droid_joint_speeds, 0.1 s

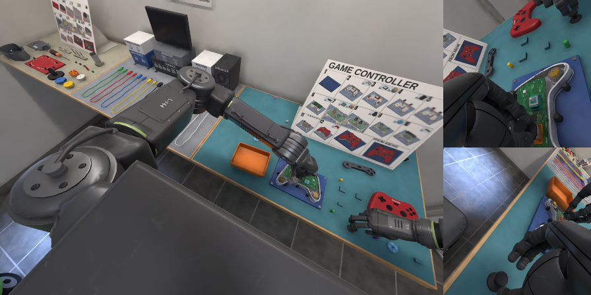R joints 94 88 -123 110 122 -53 -88, 342 -338 41, 0 0 -100, 1 100 0, 29, tips 12 19 104, 20 61 105, 5 60 105, -8 34 56, -18 33 50. L joints 79 14 -105 105 46 -47 48, 419 -119 56, 2 -1 -100, -50 87 -2, 6, tips 12 -27 104, 20 -46 106, 5 -45 106, -8 -36 49, -18 -35 45. Torso joints 760. Base. Head 29 59. Camera 113 31 565, 45 25 -85, 48 -88 0

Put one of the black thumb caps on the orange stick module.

[0.00, 0.00, 0.00, 0.00, 0.00, 0.00, 0.00, 0.63, 0.000, 0.000, 0.000, 0.000, 0.000, 0.000, 0.000, 0.000, 0.000, 0.000, 0.000, 0.000, 0.000, 0.000, 0.000, -0.03, 0.01, -0.01, -0.03, -0.02, 0.03, -0.01, 1.00, 0.000, 0.000, 0.000, 0.000, 0.000, 0.000, 0.000, 0.000, 0.000, 0.000, 0.000, 0.000, 0.000, 0.000, 0.000, 0.000, 0.000, 0.000, 0.00, 0.00, 0.00]
